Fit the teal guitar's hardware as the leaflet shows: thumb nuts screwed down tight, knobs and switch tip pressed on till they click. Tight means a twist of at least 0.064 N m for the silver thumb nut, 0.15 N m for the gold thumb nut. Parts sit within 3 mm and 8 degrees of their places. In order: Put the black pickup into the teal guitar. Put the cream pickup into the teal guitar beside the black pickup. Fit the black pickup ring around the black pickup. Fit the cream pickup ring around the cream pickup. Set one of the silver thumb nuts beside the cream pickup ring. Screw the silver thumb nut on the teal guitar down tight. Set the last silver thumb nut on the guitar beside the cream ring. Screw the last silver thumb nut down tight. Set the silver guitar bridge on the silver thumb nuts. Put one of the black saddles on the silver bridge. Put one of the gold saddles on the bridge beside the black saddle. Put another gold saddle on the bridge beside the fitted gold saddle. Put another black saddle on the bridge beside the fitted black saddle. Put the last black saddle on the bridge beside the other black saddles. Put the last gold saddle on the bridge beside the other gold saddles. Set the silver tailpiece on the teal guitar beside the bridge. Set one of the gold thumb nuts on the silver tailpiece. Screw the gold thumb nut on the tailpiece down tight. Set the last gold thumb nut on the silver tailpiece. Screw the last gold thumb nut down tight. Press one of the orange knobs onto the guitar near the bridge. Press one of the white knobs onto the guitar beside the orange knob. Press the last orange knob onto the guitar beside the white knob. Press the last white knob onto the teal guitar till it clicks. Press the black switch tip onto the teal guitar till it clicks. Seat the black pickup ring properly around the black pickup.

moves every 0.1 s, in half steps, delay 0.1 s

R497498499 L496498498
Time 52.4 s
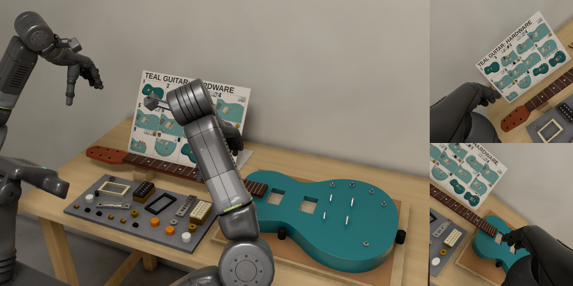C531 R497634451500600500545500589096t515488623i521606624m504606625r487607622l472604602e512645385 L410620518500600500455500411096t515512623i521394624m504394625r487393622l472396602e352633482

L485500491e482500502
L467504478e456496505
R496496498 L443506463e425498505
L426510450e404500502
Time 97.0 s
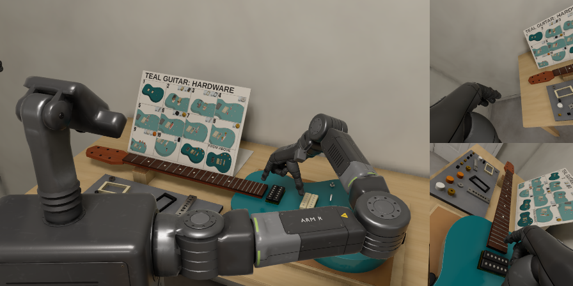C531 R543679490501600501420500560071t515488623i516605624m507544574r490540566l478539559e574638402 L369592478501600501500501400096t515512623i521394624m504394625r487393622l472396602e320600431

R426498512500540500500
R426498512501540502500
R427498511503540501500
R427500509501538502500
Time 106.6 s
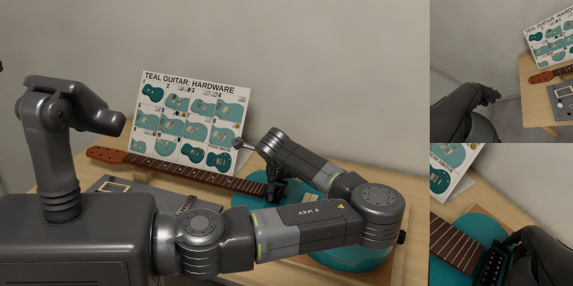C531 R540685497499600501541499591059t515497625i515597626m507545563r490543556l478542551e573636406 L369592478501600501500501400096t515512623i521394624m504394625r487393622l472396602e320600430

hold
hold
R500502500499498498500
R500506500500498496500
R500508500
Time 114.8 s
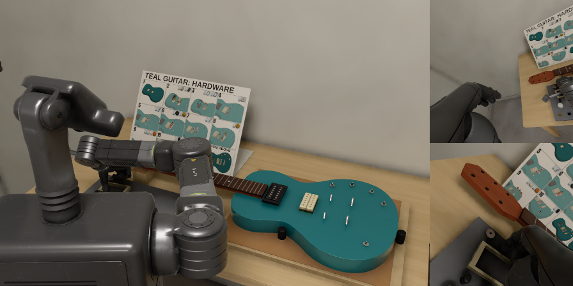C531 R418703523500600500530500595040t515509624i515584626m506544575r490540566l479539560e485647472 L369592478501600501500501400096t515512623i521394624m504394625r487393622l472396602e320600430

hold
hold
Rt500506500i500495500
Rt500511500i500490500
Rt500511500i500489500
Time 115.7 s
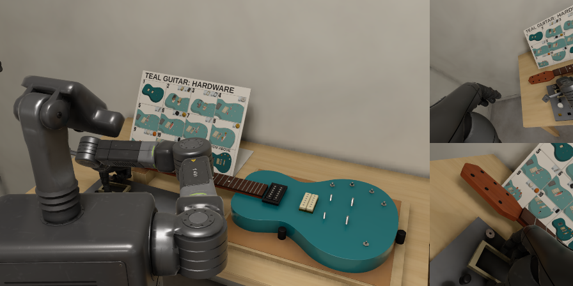C531 R418703523500600500530500595028t515517624i515578625m506544574r490540566l478539560e485647472 L369592478501600501500501400096t515512623i521394624m504394625r487393622l472396602e320600431

R501494497t501521496i502478496m500500497r500500497l501501497
R501488497m500500497r500500497
R503480496m500500497l500500498
R503476496m500500497r500500497l500500498
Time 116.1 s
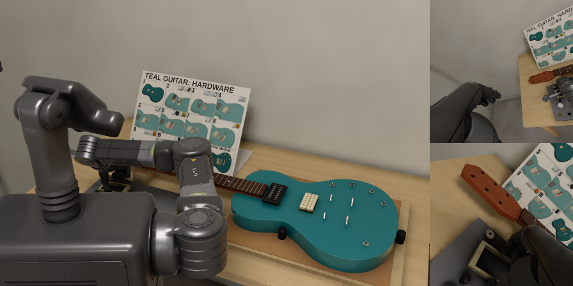C531 R418703523500600500530500595026t515519624i515576625m506544570r490540562l479540556e485646472 L369592478501600501500501400096t515512623i521394624m504394625r487393622l472396602e320600430

R503472496
R501476497t502522495m500500497r500501497l500501498
R502486499
Rm500500497r500501498l500501498
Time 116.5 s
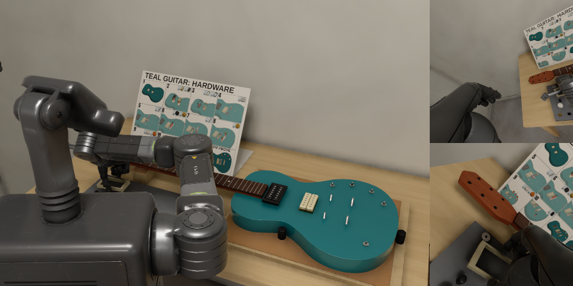C531 R418698523500600500530500595026t515519624i515576625m506544567r490540559l479540553e486644472 L369592478501600501500501400096t515512623i521394624m504394625r487393622l472396602e320600430

hold
hold
R502474499m500501499r500501499l500501499
R504448498
R517422494502492499500e522454505
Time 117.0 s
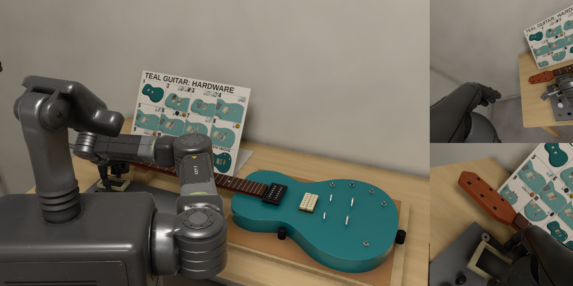C531 R418698523500600500530500595026t515519624i515576625m506544564r490541557l478541552e486644472 L369592478501600501500501400096t515512623i521394624m504394625r487393622l472396602e320600430

R537418489500482500500r499501499e551450504
R567434483500474500500
R595458476500468500500
R611482472498464501500
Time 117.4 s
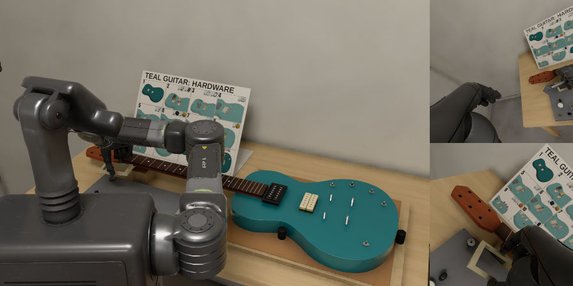C531 R424682521500600500520500598026t515519624i515576625m506545563r490542556l478542551e496635473 L369592478501600501500501400096t515512623i521394624m504394625r487393622l472396602e320600431

R613492471498462501500e642502466
R613498471498462501500e635502454
R612498470500462500500e632504442
R613498471500464500500e623508433
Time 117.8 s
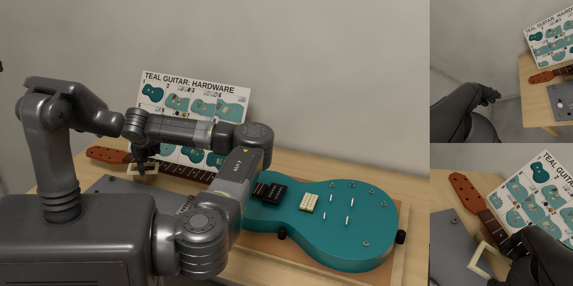C531 R447680516500600500494500600026t515519624i515576625m506545563r490543556l478542551e524635467 L369592478501600501500501400096t515512623i521394624m504394625r487393622l472396602e320600431

R615500471497464499500e614512424
R613498471498464501500e604508416
R613498471500464500500e594506410
R613498471500464500500e585506405
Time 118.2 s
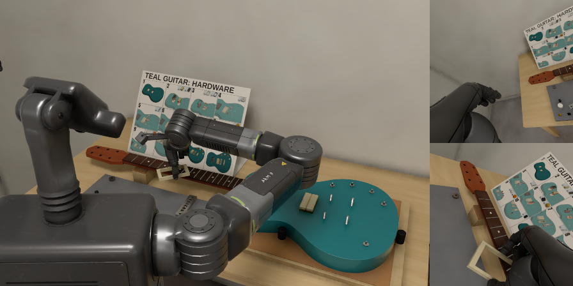C531 R467680511500600500472500596026t515519624i515576625m506545563r490543556l478542551e548637451 L369592478501600501500501400096t515512623i521394624m504394625r487393622l472396602e320600431

R613496471500462500500e571504405
R611498472498462501500e563504405
R613498471500464500500
R611498472500464500500
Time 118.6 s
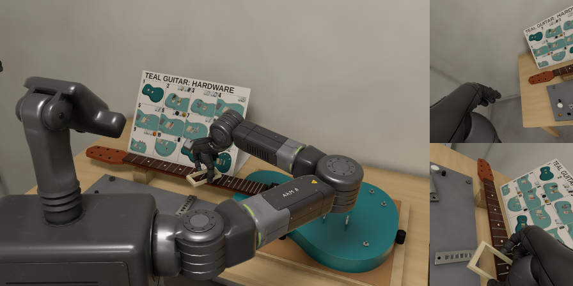C531 R492680505500600500446500584026t515519624i515576625m506545563r490543556l478542551e564638432 L369592478501600501500501400096t515512623i521394624m504394625r487393622l472396602e320600431

R613498471500462500500
R611498472500462500500
R613498471499462498500
R611498472499462498500
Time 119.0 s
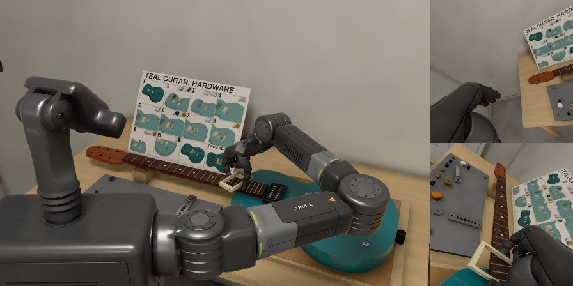C531 R512679500499600500428500570026t515519624i515576625m506545563r490543556l478542551e571639416 L369592478501600501500501400096t515512623i521394624m504394625r487393622l472396602e320600431

R611498472500462500500
R609498473500466500500
R608498474499474498500
R603500474499484498500
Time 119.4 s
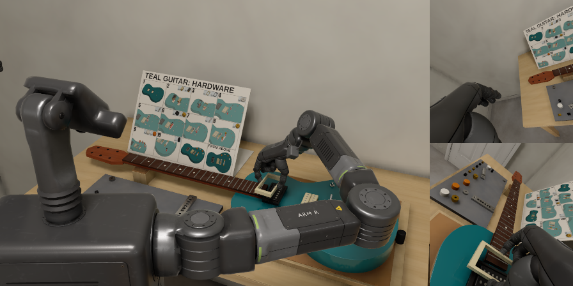C531 R538679493499600500412499547026t515519624i515576625m506545563r490543556l478542551e572639410 L369592478501600501500501400096t515512623i521394624m504394625r487393622l472396602e320600431

R592500475
R577506480
R561512484
R538522490
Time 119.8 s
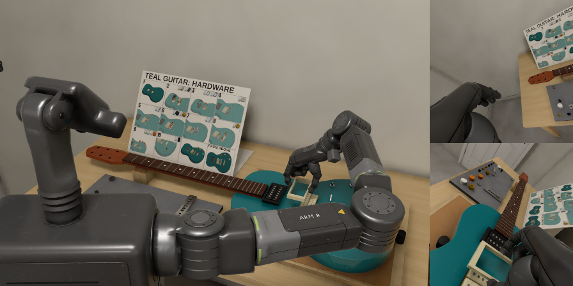C531 R558680489499600500409499541026t515519624i515576625m506545563r490543556l478542551e573639407 L370592478501600501500501400096t515512623i521394624m504394625r487393622l472396602e320600431

R518524496
R504518498
hold
hold
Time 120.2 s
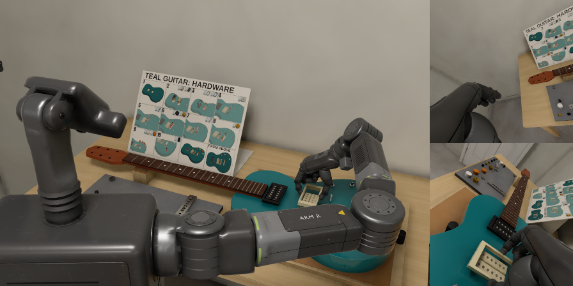C531 R563685487499600499409500541026t515519624i515576625m506545563r490543556l478542551e573640406 L370592478501600501500501400096t515512623i521394624m504394625r487393622l472396602e320600431

hold
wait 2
R496496500
hold
R496498500
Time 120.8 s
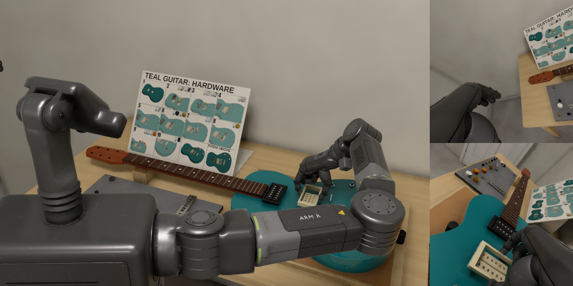C531 R563685487500600499409500541026t515519624i515576625m506545563r490543556l478542551e573640406 L370592478501600501500501400096t515512623i521394624m504394625r487393622l472396602e320600431

hold
R497498499
hold
R497498499
R496502497
R496506497498500501500
R496506497
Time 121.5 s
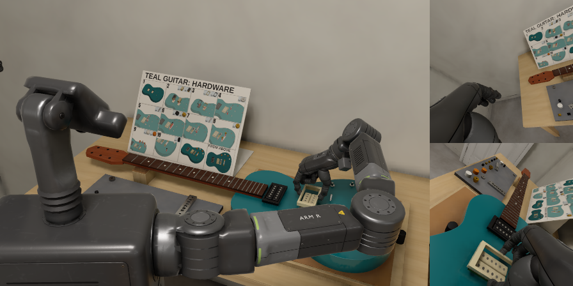C531 R562685488500600500409500541026t515519624i515576625m506545563r490543556l478542551e573640406 L370592478501600501500501400096t515512623i521394624m504394625r487393622l472396602e320600431

R497506499
R497508499
R499508498
R499506498
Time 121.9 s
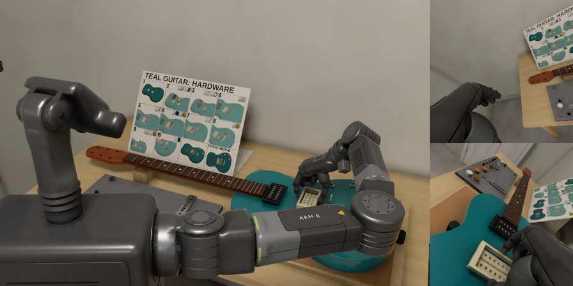C531 R562687487499600499409500541026t515519624i515576625m506545563r490543556l478542551e573640406 L370592478501600501500501400096t515512623i521394624m504394625r487393622l472396602e320600431

hold
R497500499
hold
hold
hold
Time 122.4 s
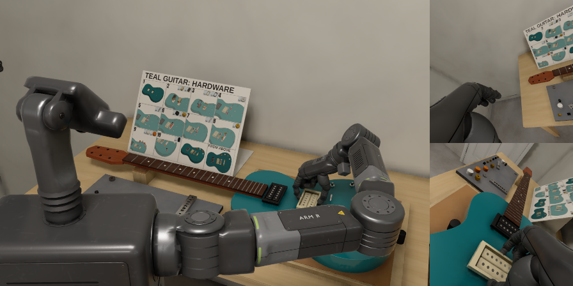C531 R562689487499600499409500541026t515519624i515576625m506545563r490543556l478542551e573640406 L369592478501600501500501400096t515512623i521394624m504394625r487393622l472396602e320600431

R498498501
hold
R498502501
R499504498
R499506498
R499504498t502516497i501484497
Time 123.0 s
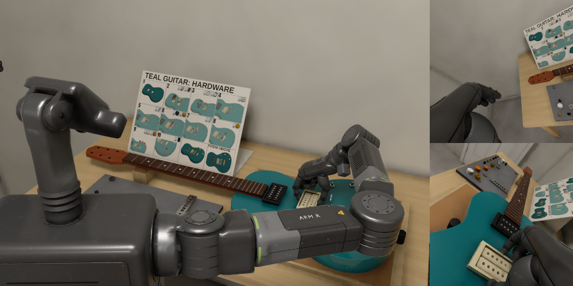C531 R562689487499600499409500541026t515519624i515576625m506545563r490543556l478542551e573640406 L369592478501600501500501400096t515512623i521394624m504394625r487393622l472396602e320600431

R497502499500498500500t501506499i501495499
Rt500499500i500501500
Rt499499500
Rt499498500i500501500
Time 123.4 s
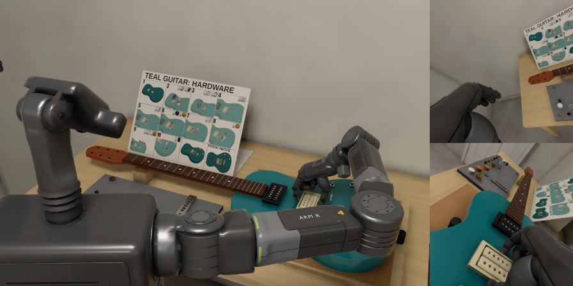C531 R562690487499600499408500540028t516518624i515577625m506545563r490543556l478542551e573641406 L370592478501600501500501400096t515512623i521394624m504394625r487393622l472396602e320600431

Rt500498500i500502500
Rt500494500i500505500m500500502r500499501l500499501
Rt500494500i500506500m500499505r501497503l500500503
Ri500503500m500500506r500498506l500499504
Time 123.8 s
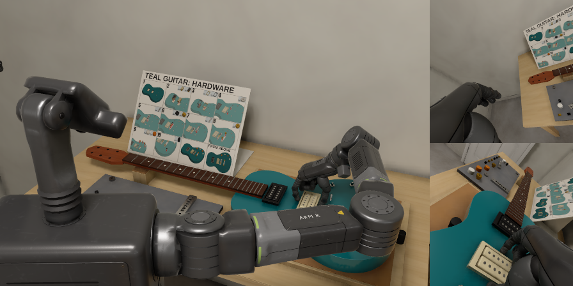C531 R562690487499600499408500540035t515513624i515581625m506545564r490542556l478542551e573641406 L370592478501600501500501400096t515512623i521394624m504394625r487393622l472396602e320600431

Rm500500506r500499505l501498506
Rm500500506
R500494500r500500502l500500502
R500488500m500499503r500500502l500500502
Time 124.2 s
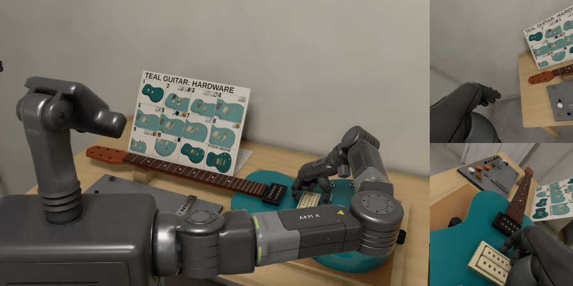C531 R562690487499600499408500540039t515510624i515583625m506544572r490540562l478540557e573641406 L369592478501600501500501400096t515512623i521394624m504394625r487393622l472396602e320600431

R497482499r500500502
R497478499r500500502l501499502
R497470499r500500502e501488497
R497462499
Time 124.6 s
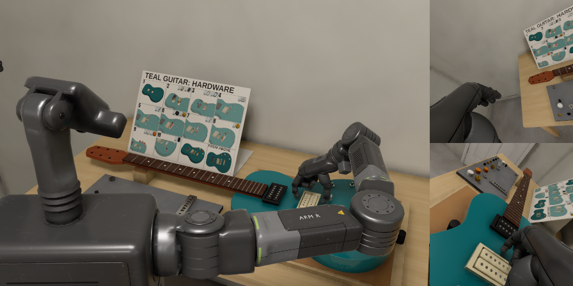C531 R562687487499600499408500540038t515510624i515583625m506543574r490540565l478539559e573640407 L370592478501600501500501400096t515512623i521394624m504394625r487393622l472396602e320600431

R497454499
R499456498
R499468498
hold
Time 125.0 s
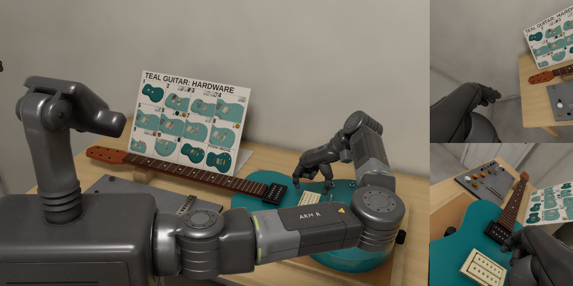C531 R562679487499600499408500540038t515510624i515583625m506543574r490540566l479539560e573638407 L369592478501600501500501400096t515512623i521394624m504394625r487393622l472396602e320600430

hold
R498498501
hold
Ri500501500
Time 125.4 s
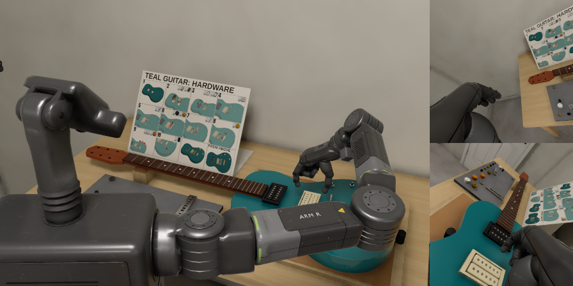C531 R562678487499600499408500540038t515510624i515583625m506543574r490540566l479539560e573638407 L370592478501600501500501400096t515512623i521394624m504394625r487393622l472396602e320600430

Rt500495501i500507501
Rt500487500i500515500
Rt500481499i501518498
Rt500483498i501514498
hold
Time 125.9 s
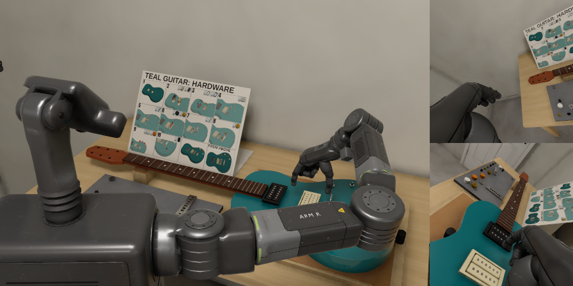C531 R562678487499600499408500540058t515498625i515598625m506543574r490540566l479539560e573638407 L369592478501600501500501400096t515512623i521394624m504394625r487393622l472396602e320600430

hold
hold
hold
R475498499
R450498498t500503501i499493502
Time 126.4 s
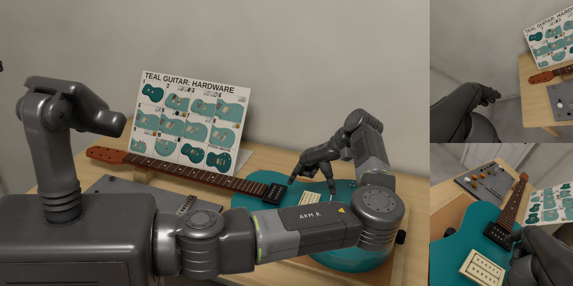C531 R562678487499600499408500540072t515488623i516605624m506543574r490540566l479539560e573638407 L369592478501600501500501400096t515512623i521394624m504394625r487393622l472396602e320600430

R424498495500504500500t500508501i500487501
R409498496502506499500t500511501i500485499
R395500496502508499500t500512501i500489495
R390500494500510500500t500510497i500490487
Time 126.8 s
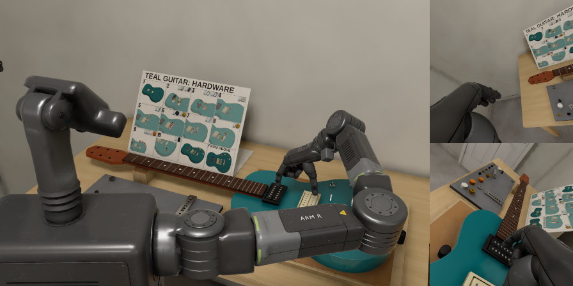C531 R549678487500600499409500542057t515495624i515592625m506543574r490540566l479539560e573638404 L370592478501600501500501400096t515512623i521394624m504394625r487393622l472396602e320600430

R388500495501510502500t500511491i501489484
R389500496501510502500t500512484i501490488
R389500496501510502500t500510485i501490494
R386500495500510500500t501510490i500497499
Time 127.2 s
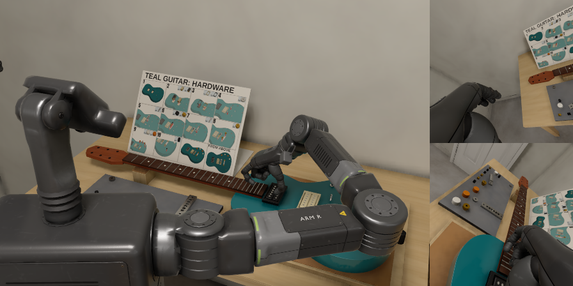C531 R527679486500600499412500548034t516511616i516577609m506543574r490540566l479539560e573638405 L369592478501600501500501400096t515512623i521394624m504394625r487393622l472396602e320600430

R386502495500510500500t501510496i500496500e493498539
R388502495500510500500t500503499i500496500m500500499l500500499
R388500495503510501500t500499500i500498500m500501500l501500500
R388500495503510501500t500501500i500499500l501500500
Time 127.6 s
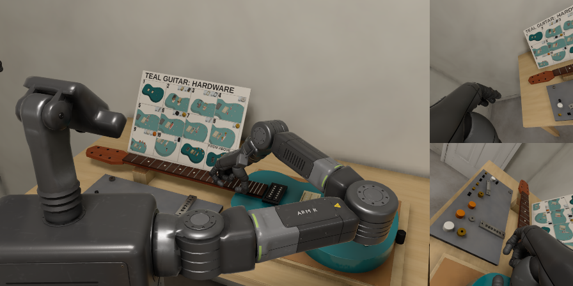C531 R507680486500600499415500553021t516521606i517572608m506543574r490540566l479539560e572638413 L369592478501600501500501400096t515512623i521394624m504394625r487393622l472396602e320600431

R390500494500510500500t501503500m500500501
R391504496500510500500t500501500i500499500
R395520496500510500500t501504499i501495499m500500498r500501499l500500499e457500581
R407538497500510500500t500501500i500501500m500500499r500501500l499500500
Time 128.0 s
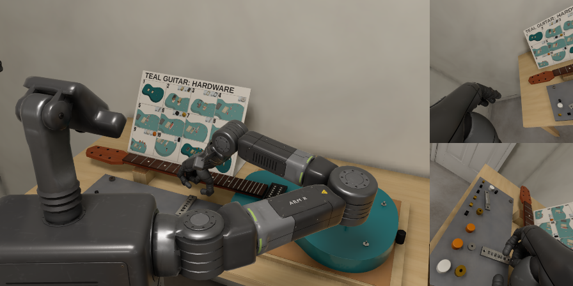C531 R482680485500600500420500560019t517523607i517570608m506544575r490540566l479539560e566639428 L369592478501600501500501400096t515512623i521394624m504394625r487393622l472396602e320600431

R436558496501508502500i500501500
R464572495m500500501r500500501l500500501
R489574496i500501500
R499564498l501500500
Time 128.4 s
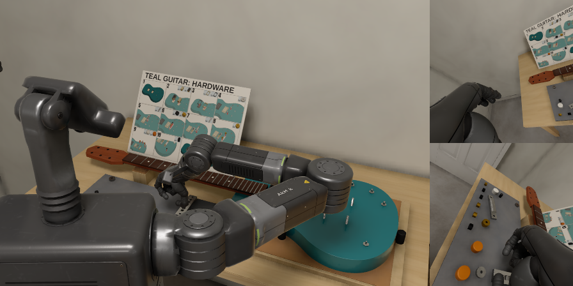C531 R468689484500600500423500564018t517524606i517569607m506544574r490541566l478539559e559643439 L369592478501600501500501400096t515512623i521394624m504394625r487393622l472396602e320600431

R502550499
R500536500
R500518500
hold
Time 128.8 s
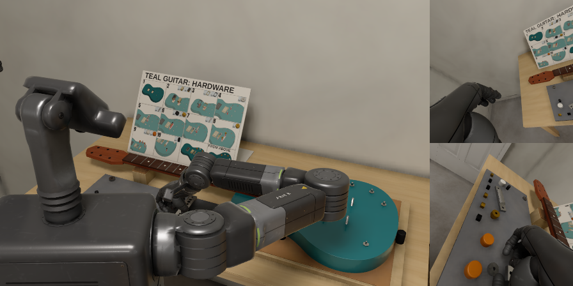C531 R467702484500600500423500564018t517524606i517570607m506544574r490541566l479539560e558648439 L369592478501600501500501400096t515512623i521394624m504394625r487393622l472396602e320600431

hold
R501498497
hold
R501500497
R504502498499496498500
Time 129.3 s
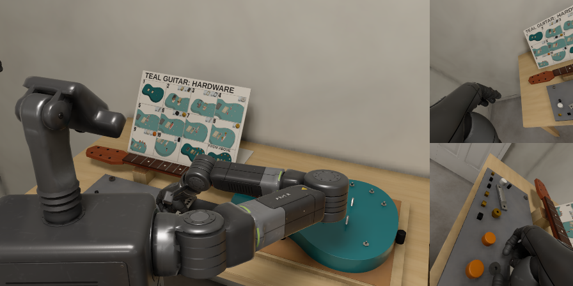C531 R467703484500600500423500564018t517524606i517570607m506544574r490541566l479539560e558649439 L369592478501600501500501400096t515512623i521394624m504394625r487393622l472396602e320600431

R504508498499494498500
R502514499
R499520498
R499518498
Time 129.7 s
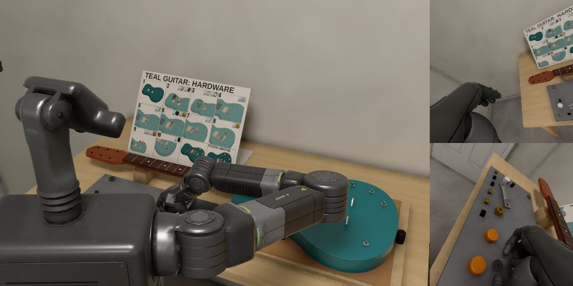C531 R468706484501600500421501562018t517524606i517570607m506544574r490541566l479539560e558649438 L369592478501600501500501400096t515512623i521394624m504394625r487393622l472396602e320600431

R499514498
hold
hold
Rt501503500i500498501
Rt501505500i500496501
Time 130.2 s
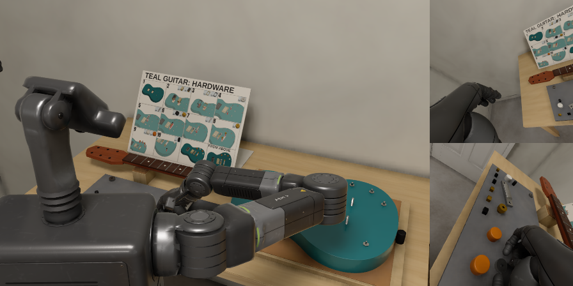C531 R467708484500600500421501562018t517524606i517570607m506544574r490541566l479539560e558651439 L369592478501600501500501400096t515512623i521394624m504394625r487393622l472396602e320600431

hold
Ri500496501
Rt500502500i500496501
Ri500496501
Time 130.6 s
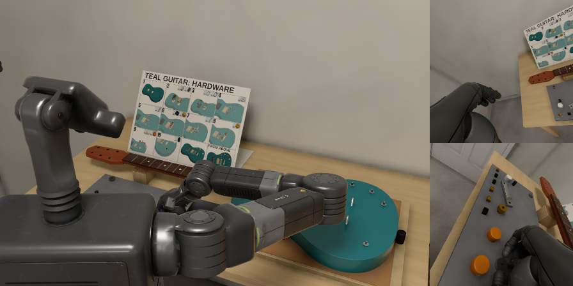C531 R467708484500600500421500562012t517528606i517566607m506544574r490541566l479539560e558651439 L369592478501600501500501400096t515512623i521394624m504394625r487393622l472396602e320600431

R503500496t500502500i501495500
Rt500499500i500499500
R504498498t500501499i500498499m500500499r500500499l500500499
R502494499t500504498i500497498m500500497r500500497l500500497
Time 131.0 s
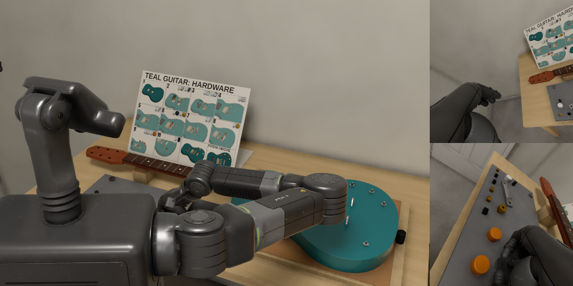C531 R467708484500600500421500562009t517529607i518562608m506544574r490541566l479539560e558651438 L369592478501600501500501400096t515512623i521394624m504394625r487393622l472396602e320600431

R502488499t501506498i501495498
R499482498m500500497r500500497l501500497
R499478498t501506498i501494498m500500497r500500497l501501498e501484502
R499476498m500500497l501501498
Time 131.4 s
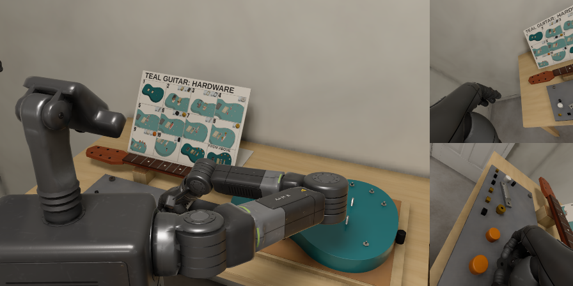C531 R468706484501600500421501562008t518530606i518562607m507544571r490540563l479539557e558650438 L369592478501600501500501400096t515512623i521394624m504394625r487393622l472396602e320600431

R499474498i501493498m500500497r500500497l500500498
Rm500500497l500500498
R500492500i501493497m500500497r500501497l500500498
R502498499
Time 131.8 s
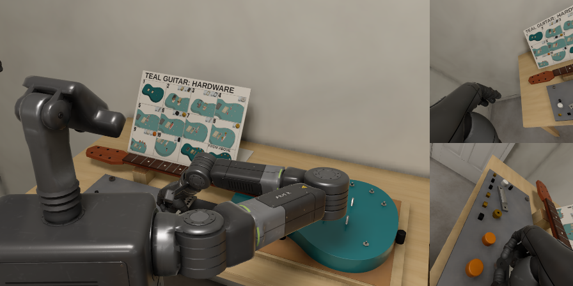C531 R467702484500600500421501562007t518531606i518562608m507544568r490540560l479540554e559647439 L369592478501600501500501400096t515512623i521394624m504394625r487393622l472396602e320600430

Rm500500497r500501498l500501498
hold
Rm500501498r499501498
hold
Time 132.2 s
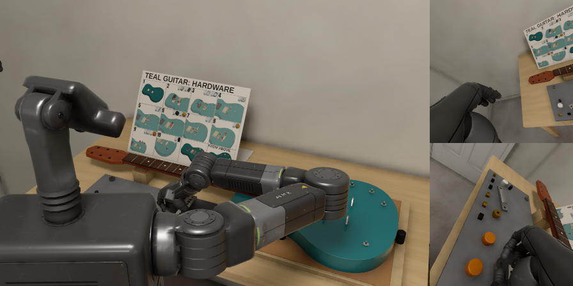C531 R468702484501600500421501562007t518531607i518562608m507544564r490541557l478541552e559647439 L369592478501600501500501400096t515512623i521394624m504394625r487393622l472396602e320600430

R502498499
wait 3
R501476497
R501452497
R504426498502510499500
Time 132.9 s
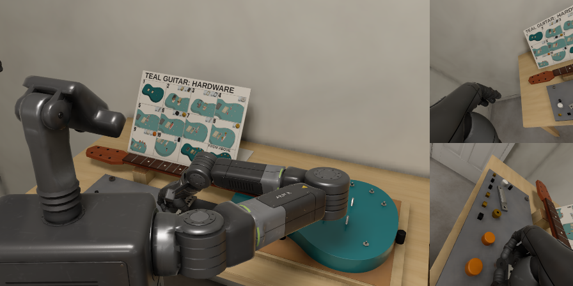C531 R468701484501600499421501562008t518531607i518562608m507545563r490542556l478541551e559647438 L369592478501600501500501400096t515512623i521394624m504394625r487393622l472396602e320600430

R512416497500522500500
R535420494500532500500
R560436491500536500500
R581460489499538498500
